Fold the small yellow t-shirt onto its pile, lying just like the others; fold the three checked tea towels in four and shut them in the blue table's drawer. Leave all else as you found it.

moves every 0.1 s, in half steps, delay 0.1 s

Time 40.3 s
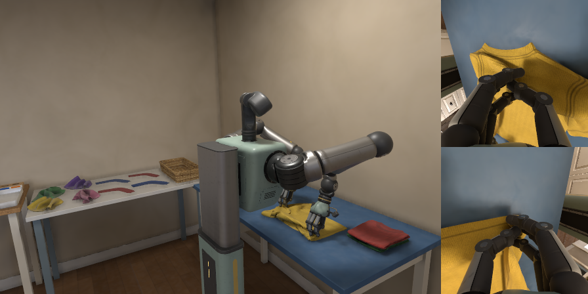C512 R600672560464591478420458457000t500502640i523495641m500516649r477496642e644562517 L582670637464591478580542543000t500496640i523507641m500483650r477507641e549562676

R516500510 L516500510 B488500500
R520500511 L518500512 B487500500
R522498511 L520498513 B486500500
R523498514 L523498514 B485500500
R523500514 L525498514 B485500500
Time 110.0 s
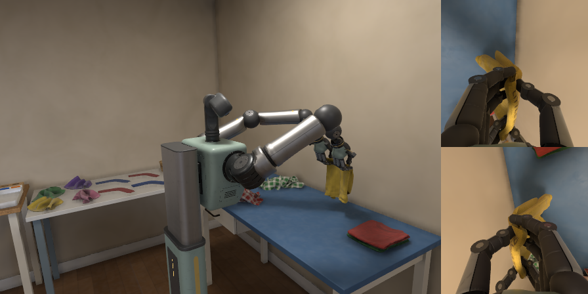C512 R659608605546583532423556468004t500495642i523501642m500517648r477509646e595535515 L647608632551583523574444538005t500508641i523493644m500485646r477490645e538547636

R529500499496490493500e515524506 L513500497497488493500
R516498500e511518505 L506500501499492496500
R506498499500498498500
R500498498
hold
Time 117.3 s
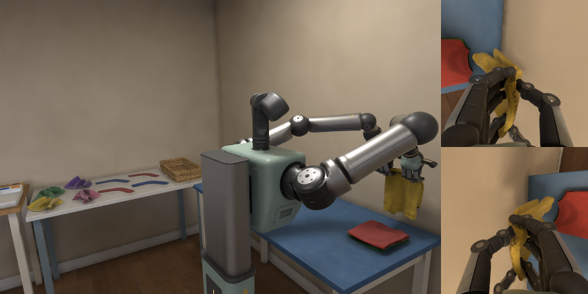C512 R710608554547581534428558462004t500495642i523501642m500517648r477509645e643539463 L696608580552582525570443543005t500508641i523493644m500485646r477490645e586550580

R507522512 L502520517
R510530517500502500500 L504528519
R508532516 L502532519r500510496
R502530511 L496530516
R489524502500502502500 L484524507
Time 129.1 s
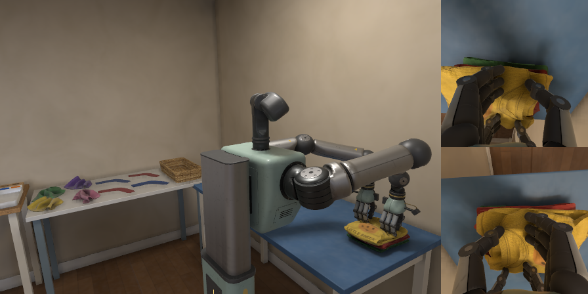C512 R680662541498600503413500451035t500473645i523526647m500526646r477526647e650561477 L667662569502600497587500549036t500528645i523474647m500474647r477474647e592572580

hold
hold
L494498501
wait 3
Rt500501500i500499500m500499500r500499500 Lt500498500i500502500m500501500r500502500
Rt500503500 Lt500497500
Rt500507498i500496499m500497499r500496499 Lt500492498i500504499m500504499r500504499
Rt500512497i500494499m500494499r500494499 L494500501t500488496i500506498m500506498r500507498
Rt500513496i500493499m500493499r500493499 Lt500489496i500507498m500507498r500507498
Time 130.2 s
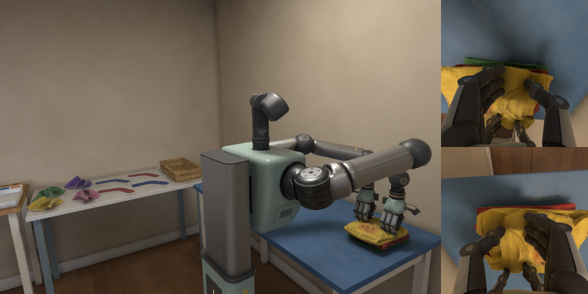C512 R680662541498600503413500451024t500480643i523522646m500522646r477522646e650561477 L666663569502600497587500549023t500519643i523479646m500478645r477479646e591572581

Rt500514495i500492498m500492498r500492498 Lt500489497i500507499m500506499r500507499
Rt500512496i500492498m500492498r500492498 Lt500492497i500506499m500506499r500505499
Rt500508498m500494499 Lt500490497i500506499m500507499r500507499
Rt500505499i500495499m500495500r500495499 Lt500491497i500506499m500507499r500507499
Rt500503500i500496500r500496500 Li500505499r500506499
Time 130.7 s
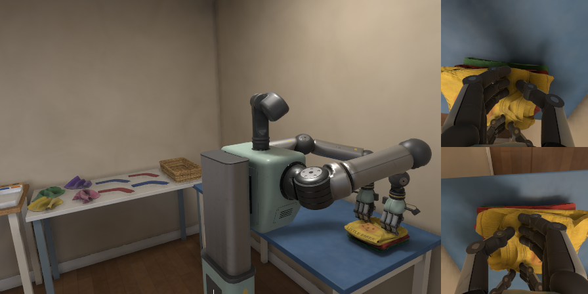C512 R680662541498600503413500451003t500493639i523514644m500513644r477513644e650561477 L666663569502600497587500549004t500508639i523487644m500486644r477487644e591572581

Rt500503500i500496500m500496500r500496500 Lt500494498i500505499m500505499r500505499
Rt500503500i500496500r500497500 Lt500496499i500504499m500505499r500504499
Rt500504499i500495499m500496499r500496499 Lt500495499i500504499m500505499r500504499
Rt500505498m500495499r500496499 Lt500494499i500504500m500506499r500504499
Rt500506498i500495499m500494499r500495499 Lt500492497i500505499m500508498r500505499
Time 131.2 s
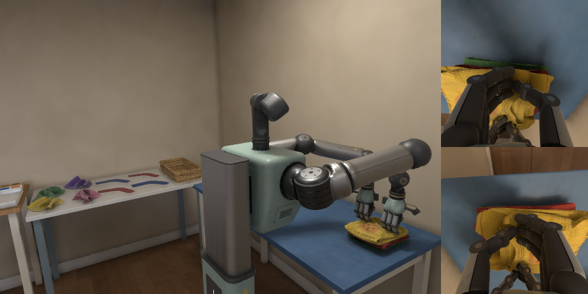C512 R680662541498600503413500451000t500497639i523508644m500509644r477507643e650561477 L666663569502600497587500549000t500502638i523494643m500490644r477493643e591572581

Rt500508497i500495499m500493498r500495499 Lt500491496i500505499m500509497r500506499
Rt500509496i500494498m500492497r500495499 Lt500492496i500505498m500509497r500506498
Rt500510496i500495499m500490497r500495499 Lt500492497i500504499m500510497
Rt500509495i500496499m500489496r500496499 Lt500492497i500503500r500504499
Rt500509495i500496499m500488495r500496499 Li500503500m500512496
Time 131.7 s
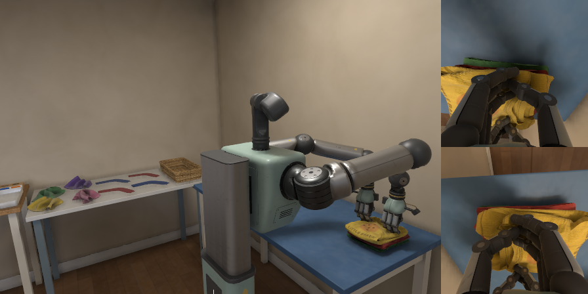C512 R680662541498600503413500451000t500501639i523501642m500511646r477501642e650561477 L666663569502600497587500549000t500499638i523499642m500488646r477498642e591572581

Rt500509495m500486495 Lt500492496m500514495r500504500
Lt500492495i500503499r500504499
Rt500509495 Lt500491496m500515495r500504499
Rt500509495i500498500r500499500 Lt500491495m500515494
Rm500485494 L496496501i500502500m500516494r500503499
R500494502t500510495r500499500 L498494501t500491495r500503499
R501488502r500499500 L500488502
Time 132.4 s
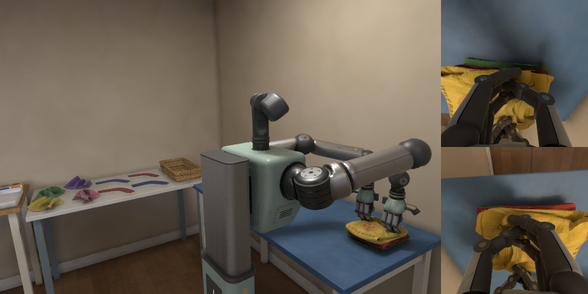C512 R680662541498600503413500451000t500502639i523498642m500512647r477498641e650561477 L666662569502600497587500549000t500497638i523503641m500488647r477502642e592572581

R503482503i500499500m500484494r500499500 L501482504i500501500m500517493
R505476505i500498500r500498500 L503476505t500491495i500501500
R505474505t500509495 L503474505m500518493r500502500
R505476505t500510494m500482493 L503476505t500490495i500501500
R503484503r500499500 L499484504i500501500
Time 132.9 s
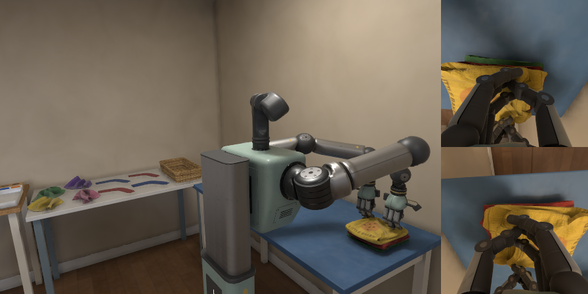C512 R682657542498600503413500451000t500503639i523496642m500512648r477496641e649559478 L668657570502600497587500549000t500497639i523504641m500488648r477504642e592570577

R500490502i500499499r500499500 L498492501t500490494i500501500m500519493
Rr500499500 Lt500490494i500502500r500501500
Ri500499500 L494498501t500490494m500520492
Rt500508495i500500501m500482493 Lr500502500
Rt500502499i500503502m500486495r500503502
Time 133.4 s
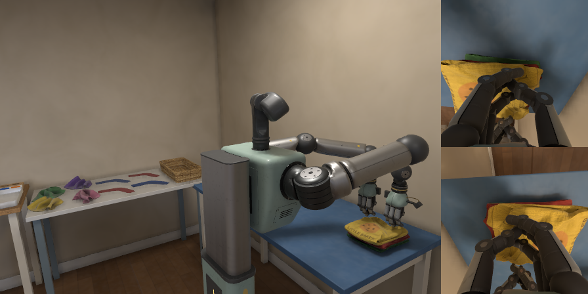C512 R683656543498600503413500451000t500504639i523495641m500512648r477495641e649558479 L669656570502600497587500549000t500496639i523506642m500488649r477506642e592570576

Rt500497502i500506503m500490497r500506503 Lt500497498i500497502m500515495r500497502
Rt500491504i500509504m500494498r500509504 Lt500503501i500494503m500511496r500494503
Rm500495499 L494498499t500508503i500492504m500508498r500492504
Lt500508503i500493503m500507498r500493503
L494498501
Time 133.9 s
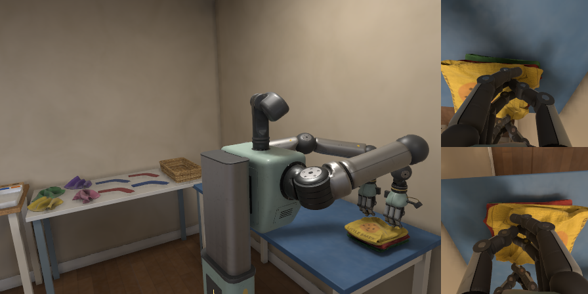C512 R683656543498600503413500451000t500496642i523503646m500510648r477503645e649558479 L669656570502600497587500549000t500501641i523501645m500489649r477501645e592570576

Rt500497501i500502501m500497499r500502501 Lt500505502i500496501m500504498r500496501
R494500499t500496501i500502501m500499499r500503501 L492500500t500505502i500497501m500502499r500497501
Rt500491502i500507501m500503499r500507501 Lt500510502i500493501m500497499r500493501
R494500499t500495501i500503500m500501499r500503500 L492502498t500506501i500496500m500499499r500496500
R494500501t500494501i500505500m500504500r500505500 L490502498t500507501i500494500m500496499r500494500
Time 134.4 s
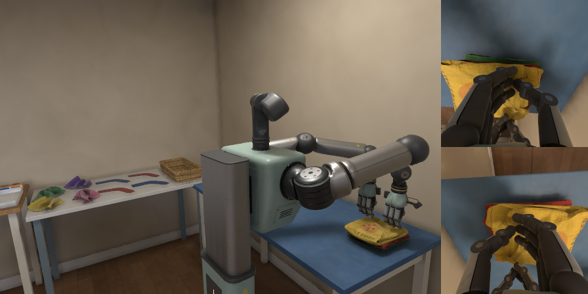C512 R683656542498600503413500451002t500490644i523508647m500510647r477508646e649559478 L669656570502600497587500549001t500509644i523494646m500490648r477494647e592570577

R492500498t500497500i500502500m500501500r500502500 L490502498t500503501i500497500m500499500r500497500
R492500498t500495500i500505500m500504500r500506500 L492500500t500505501i500494501m500496500r500494501
R494500499t500498500i500502500m500501500r500502500 L492500500t500502500i500497500m500498500r500497500
R494500501t500496501i500505500m500504500r500505500 L492502498t500505500i500494500m500495500r500494500
R494500501t500498501i500502500m500501500r500502500 L492502498t500501500i500498500m500499500r500499500
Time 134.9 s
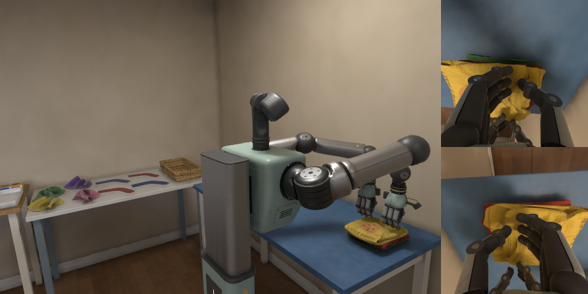C512 R682657542498600503413500451011t500485644i523513647m500513647r477513646e650559477 L668657569502600497587500549011t500515644i523487646m500486647r477487647e592570578

R492500498t500495500i500505500m500505499r500505500 Lt500503500i500496500m500497499r500496500
R492502498t500499500i500501500m500501499r500501500 L492500500t500501500i500498500m500499499r500498500
Rt500496500i500504500m500504500r500504500 L490500500t500505501i500495500m500496500r500495500
R494500499t500494500i500507500m500506500r500506500 L492500500t500507500i500493500m500493500r500493500
Rt500490500i500510500m500510500r500510500 L494500499t500510500i500490500m500490500r500490500
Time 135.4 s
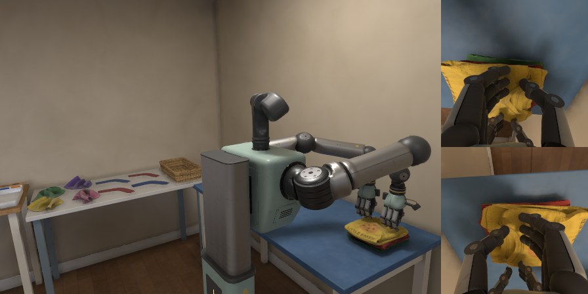C512 R681657542498600503413500451018t500481645i523517647m500517646r477517646e650559477 L667657569502600497587500549018t500519645i523483647m500483647r477483647e592570579

Rt500492500m500508500 L494500499t500508500
hold
hold
R498502501 L494502501
R496506501 L494506501
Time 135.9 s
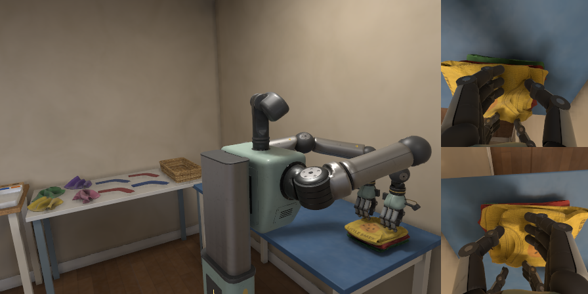C512 R681658542498600503413500451036t500473645i523526647m500526646r477526646e650559477 L667658569502600497587500549036t500527645i523474647m500474646r477474647e592570579

R496514499 L494514501
R496518499 L494520501
R496522499 L494522501
R496522499 L494520501
R496516499 L494516501
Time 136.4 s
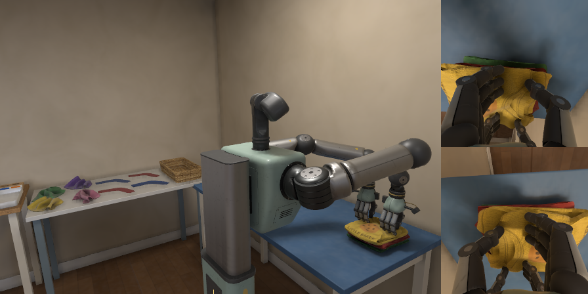C512 R680663542498600503413500451036t500472645i523526647m500526646r477526646e650562477 L667662569502600497587500549036t500527645i523474647m500474646r477474647e592573580

R496510501 L494510501
hold
L496504499
R498504500 Lm500499501
Rr500500501 L496502501
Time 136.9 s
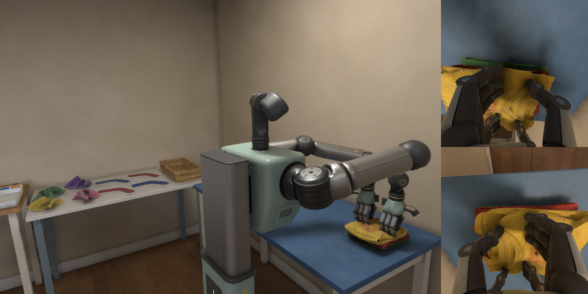C512 R680664542498600503413500451036t500472645i523525646m500526646r477526646e651563478 L667664569502600497587500549035t500528645i523474647m500475646r477474646e592574579

Ri500502501
hold
Rm500501501
Lm500498501
hold
hold
Lr500499501
hold
Rm500501500 Lm500497501
Lr500498500
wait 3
Ri500502501 Lm500497501
Rt500500501
hold
hold
Lm500496501
hold
Ri500503500
Rt500499499
hold
Lr500499501
Rt500502500i500498501m500498500r500498500 Lt500498500i500502500m500501500r500502500
Rt500505499i500498500r500497499 Lt500495499m500502500
Rt500511497i500496499m500495498r500494498 Lt500489497i500505499m500505499r500505499
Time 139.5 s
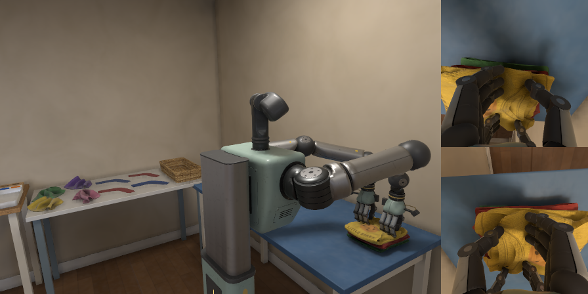C512 R680664542498600503413500451035t500473645i523525646m500525647r477526647e651563478 L667664569502600497587500549035t500527645i523474647m500475646r477475647e592574579

Rt500515495i500493498m500492498r500492498 Lt500487496i500507499m500507499r500507499
Rt500518494i500491498m500490498r500490498 Lt500484495i500509498m500509498r500509498
Ri500491498r500491498 Li500508498m500509498r500508498
Rt500512496i500491498m500491498r500491498 Lt500489496i500508498m500509498r500508498
Rt500507498i500493499m500494499r500493499 Lt500494498i500505499m500507499
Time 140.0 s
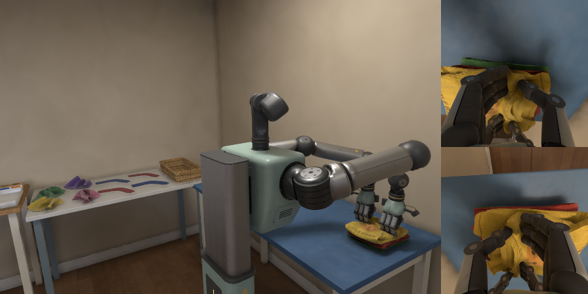C512 R680664541498600503413500451006t500491639i523516644m500515644r477515644e651563477 L667664569502600497587500549010t500511640i523485644m500483645r477484644e592574579

Rt500505499m500494499 Lt500494498i500505499m500507499r500505499
Rt500502500m500496500r500496500 Lt500496499i500503500r500504500
Rt500505499i500496500m500495499r500495499 Lt500491497i500506499m500509498r500506499
Rt500505499m500495499 Lt500491497m500509498r500506499
Rt500510496i500494499m500492498r500492498 Lt500488495i500507498m500511497r500507498
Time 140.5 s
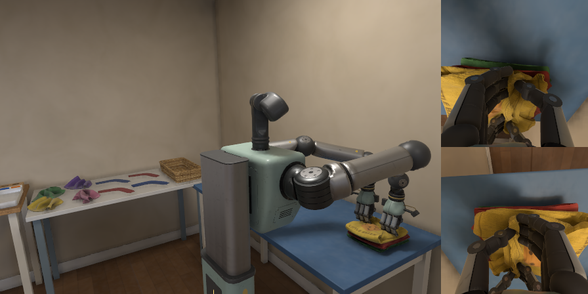C512 R680664541498600503413500451002t500493640i523511644m500513645r477512644e651563477 L667664569502600497587500549004t500507640i523491644m500485645r477489644e592574579

Rt500510496i500494499m500491498r500492498 Lt500489495i500505498m500512497r500507498
Rt500512495i500493498m500490497r500491498 Lt500488495i500505499r500507498
Rt500512494i500494498m500489496 Lm500513496
Rt500512494i500494498m500488496r500492498 Lt500488494i500504499r500506498
Rt500513494m500487496 Lt500487494i500505499m500514496r500507498
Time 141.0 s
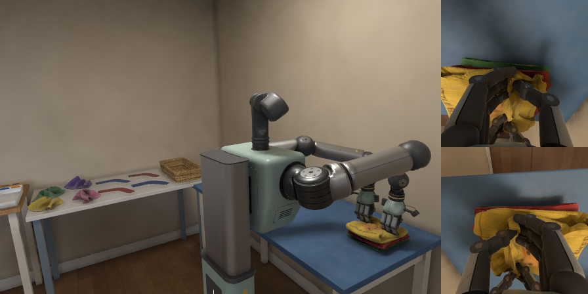C512 R680664542498600503413500451000t500495640i523506643m500513646r477507644e651563477 L667664569502600497587500549003t500505641i523494643m500485646r477492644e592574579

Lt500487493m500515495
Rt500513493m500486495r500494497 Li500504498
Rt500514493i500495499m500485495r500493498 Lt500486493i500504498m500516495r500508497
hold
Rr500494498
Rt500515492i500495498m500484494r500493497 Lt500486492i500504498
Lt500485492i500504499m500516494
R500498502 L498498501
R500492502r500493497 L500492502
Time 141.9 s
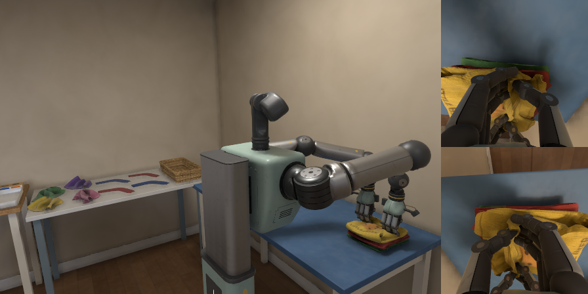C512 R680664542498600503413500451000t500496642i523502643m500514647r477504644e651563478 L667664569502600497587500549002t500505641i523497643m500485647r477493644e592574579

R501484502m500483494 L501484504m500517494r500508497
R503476503 L503476505i500503499
R503470503i500497499 L501470504t500486492
R503470505i500497499 L499472504m500518494
R501478504t500515491m500482493 L499478504500500500500r500507497
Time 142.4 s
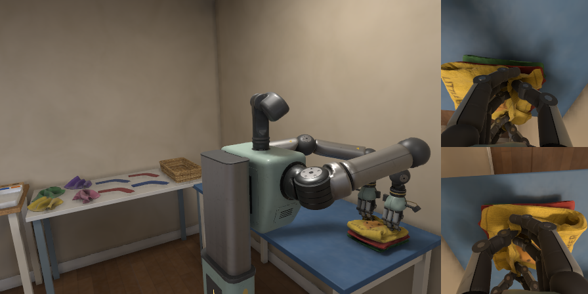C512 R682658543498600503413500451000t500497641i523501642m500514648r477502644e650560478 L669658570502600497587500549001t500504641i523500642m500485647r477495644e592571577

R500488502r500495498 L497486503
Lt500485491m500518493r500507497
hold
Rm500481493
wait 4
L493498503
hold
hold
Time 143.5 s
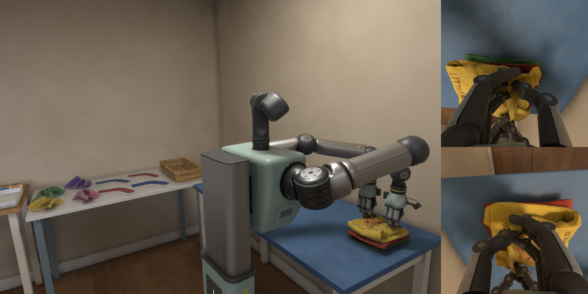C512 R682657543498600503413500451000t500498641i523500642m500514648r477501644e650559478 L669657570502600497587500549000t500504641i523501642m500486648r477495644e592571576

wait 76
R500500502 L495502503
R503506503 L497508505
R511516505 L501516506e504522482
R515522508 L504520509e504522482
R513518505 L503518507e504520484
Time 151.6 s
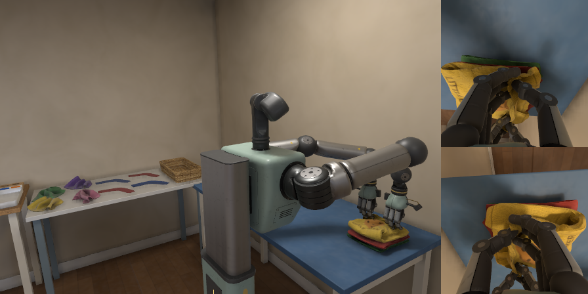C512 R685660544498600503413500451000t500498641i523500642m500514648r477501644e650562481 L670660571502600497587500549000t500504641i523501642m500486648r477495644e593574574

R508510502 L499512506t500485492i500501500e500512492
Le501508496
hold
Lt500485491i500502499r500507497
R498500500 Lm500519493
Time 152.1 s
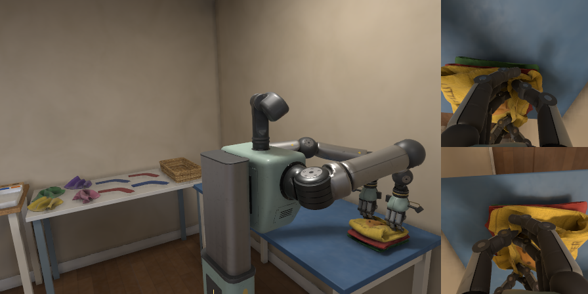C512 R686662544498600503413500451000t500498641i523500642m500514648r477501644e650563482 L671662572502600497587500549000t500503642i523501642m500485648r477495644e593574573

Rt500514492
R500498502t500509495i500501501m500485494r500498499 L495498503t500490495i500498501m500515494r500505498
Rt500499500i500507503m500491497r500504501 L497498503t500501500i500492504m500509497r500499501
R500498502t500489503i500512504m500498498r500511502 L497498503t500510503i500486505m500503499r500493502
R502498500t500490504i500510504m500496499r500508503 L497498503t500509503i500488504m500504498r500495502
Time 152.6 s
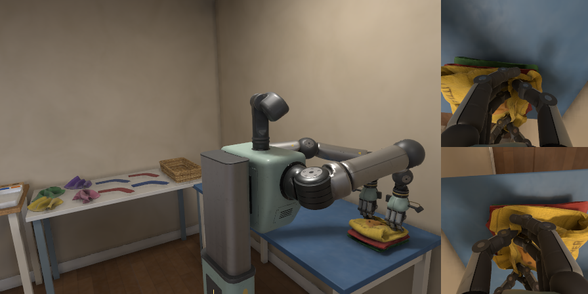C512 R686662545498600503413500451001t500495642i523505644m500514648r477506645e649563483 L672662572502600497587500549003t500507643i523497644m500486648r477493646e593575572

R501498502t500487504i500512503m500500499r500510502 L497498503t500512503i500486503m500501498r500492501
R501498502i500505501m500500499 L497498503t500507501i500494501m500502498r500497500
R500498502t500489501i500506500m500504499r500509500 L497498503t500509501i500495500m500498499r500495500
R500496502t500498500i500501500m500501500r500501500 L498496501t500502500i500499500m500499500r500498500e499504494
R501496502t500498500i500503500m500504501r500502500 L498496501t500503500i500497500m500495500r500495500e502500499
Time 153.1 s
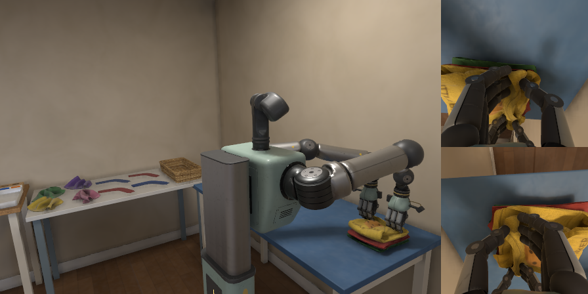C512 R688662545498600503413500451016t500481646i523515647m500515646r477517647e649563484 L673662573502600497587500549015t500519646i523485647m500486646r477485647e593576571

Rt500500499 L497496503t500500499i500498500m500497500r500498500e500502498
R500498502t500497499i500506500m500506500r500504500 L497498503t500503499i500495500m500494500r500495500e503506497
R501496504t500500499i500501500m500501500r500500499 L498498501500500500500t500501500i500498500m500498501r500498500e501502496
R501496502t500497500i500504500m500503500r500503500 L497498503t500504500i500496500m500496500r500496500e501504496
R500498502t500499500i500501500m500501500r500501500 L497498503t500502500i500498500m500498500r500498500e500504498
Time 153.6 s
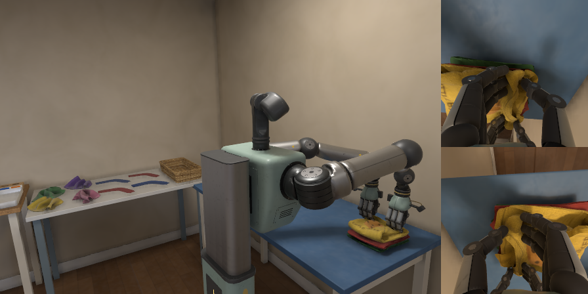C512 R689661546498600503413500451021t500480645i523518647m500519647r477519646e649564485 L673661574501600497587500549022t500521645i523481647m500481647r477481647e593574571

R501498502t500495500i500505500m500505500r500505500 Lt500505500i500495500m500495500r500495500e502506499
Rt500492500i500508500m500507500r500508500 L495496503t500507500i500493500m500493500r500493500
Ri500507500r500507500
R498498500
hold
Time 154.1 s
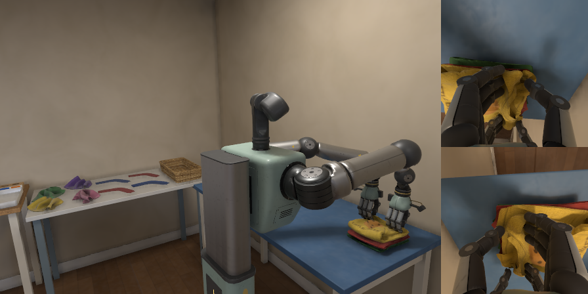C512 R689661546498600503413500451036t500472645i523526647m500526647r477527647e649564486 L674661574502600497587500549036t500528645i523474647m500474646r477474647e593574571

hold
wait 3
L496498501
hold
L494498499
hold
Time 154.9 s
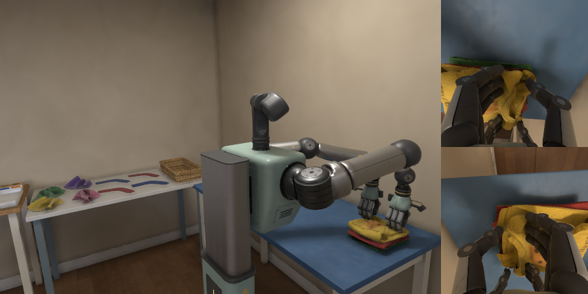C512 R689661546498600503413500451037t500471645i523527647m500526647r477527647e649564486 L674661574502600497587500549038t500529645i523473647m500473646r477473647e593575571

hold
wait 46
L494498501500500498500
R496496499503500497500 L496498501501500496500
R498496501506500493500 L497496503504500493500
R501494502508500485500 L501494504508500485500
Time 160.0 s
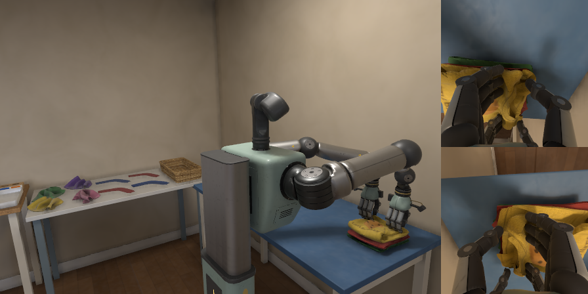C512 R690661546500600504413502451037t500471645i523527647m500526647r477527647e649563483 L674661574503600498587498549038t500529645i523473647m500473646r477473647e593573573

R507492506511498480500 L504492507511500480500
R516490510514498475500 L511492513514500477500e492490541
R525490516517500473500 L523490518517500473500e494502536
R532486520516500475500 L528488521516500475500e496508524
R533482518513500478500 L530480521514500477500e498506516
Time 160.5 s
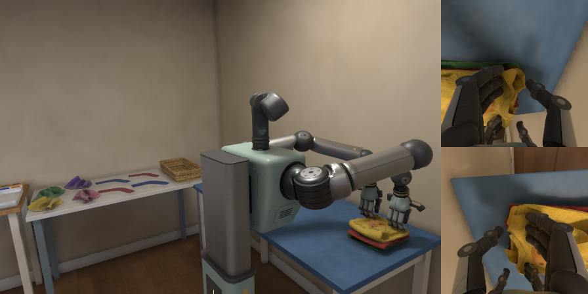C512 R695659549520597516416525452038t500471645i523527647m500527647r477527647e651562474 L680659577524597510584475547038t500529645i523473647m500473646r477473647e590568584

R520466513510500484500 L518466519510500484500e494496517
R505450505507500489500 L501450515507500489500e488480524
R493446494503500497500 L485446511e486470523
R487452487498500501500 L475452509500500498500
R480458479497500505500 L465458508
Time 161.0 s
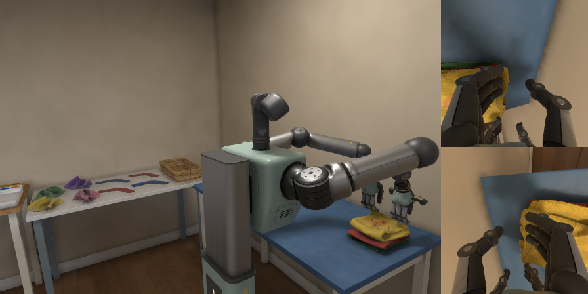C512 R698649550529593522419536454038t500471645i523527647m500527647r477527647e650557469 L682649581534593516581462545038t500529645i523473647m500473646r477473647e587562591

R476462472497500505500 L456464510
R468470468497500505500 L451470509
R468474468e493480476 L449476507
R475482476497500503500 L460484503
R483490484 L473490502
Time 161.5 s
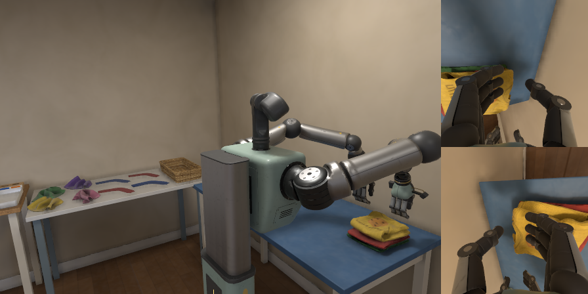C512 R692641543526595520418532453038t500471645i523527647m500527647r477527647e648551461 L671641583534593516581462545038t500529645i523473647m500473646r477473647e580554601

hold
L496498501
hold
hold
hold
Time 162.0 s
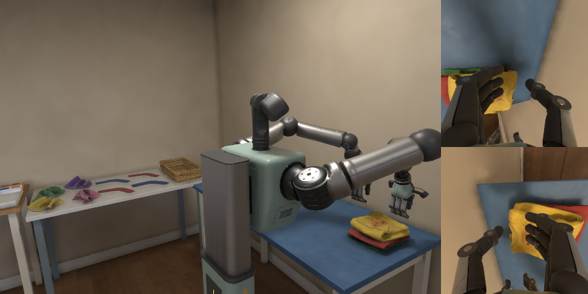C512 R691640541525595519417531453038t500471645i523527647m500527647r477527647e648551460 L669640583534593516581463545038t500529645i523473647m500473646r477473647e579553602

hold
R496496499
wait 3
R493500503 L495500495
R488502506 L494504488
R480508508 L492510480498500501500
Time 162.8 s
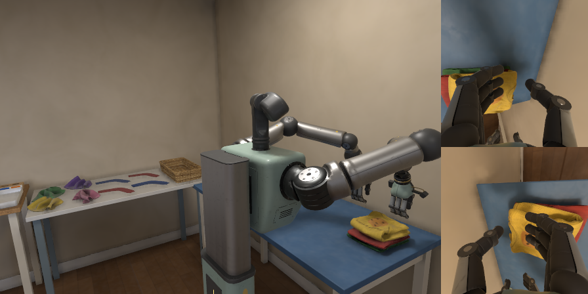C512 R690640541525595519417531453038t500471645i523527647m500527647r477527647e648551460 L669640583534593516581463545038t500529645i523473647m500473646r477473647e580553602

R475514509502500500500 L492514471
R469524511 L490522463497500503500
R466530513 L490532456495500503500
R467540511 L489542460495500505500
R473546508502500500500 L488546473495500505500
